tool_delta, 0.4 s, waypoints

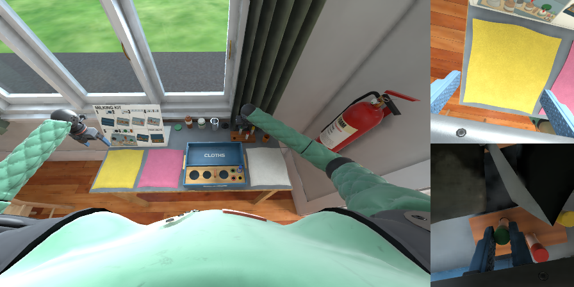R 188 788 638, -1 97 26, 100 0 1, 19. L -661 688 431, 0 100 0, 100 0 0, 110. Base. Head 0 57. Camera 900, 0 84 54, 100 0 0

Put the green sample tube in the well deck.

R508499456500500500495 L500500500500500500500 B500500500 E500500
